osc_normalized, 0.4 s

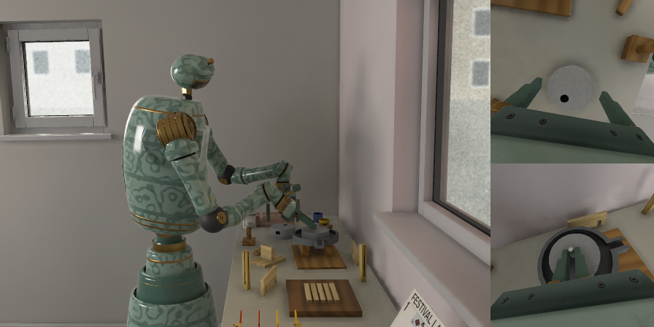R 542 -23 115, 80 -6 -59, -9 -100 -1, 11. L 444 212 78, -2 -18 -98, -100 9 0, 110. Base. Camera 344 -1809 597, -3 99 -14, 100 2 -2

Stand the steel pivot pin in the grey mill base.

[0.005, 0.003, -0.019, 0.000, 0.000, 0.000, 1.00, 0.000, 0.000, 0.000, 0.000, 0.000, 0.000, -1.00, 0.000, 0.000, 0.000]
